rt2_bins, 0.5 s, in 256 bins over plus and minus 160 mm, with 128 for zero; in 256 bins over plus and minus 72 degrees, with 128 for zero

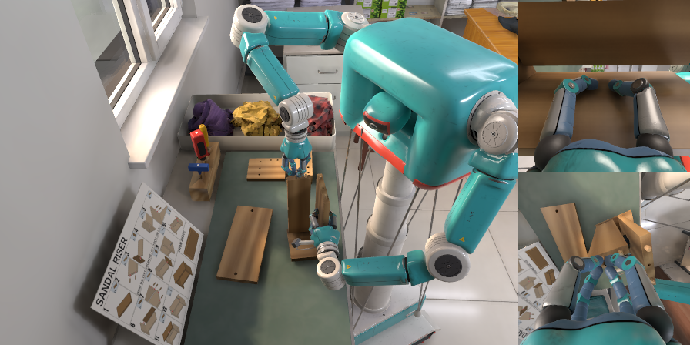R 339 -73 307, -1 0 -100, -3 100 0, 8, tips 0 -10 123, 11 0 123, 0 11 123, -11 0 122. L 288 -8 153, -42 -91 -1, 63 -30 72, 19, tips 0 18 122, 19 0 122, 0 -14 122, -13 0 122. Base. Camera 755 663 1090, -27 -68 -68, -90 43 -7

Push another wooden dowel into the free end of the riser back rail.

0 128 128 137 128 128 128 229 128 127 128 129 128 128 128 128 128 127 128 129 128 128 128 128 128 128 248 128 128 128 128 128 128 128 128 128 128 128 128 128 128 128
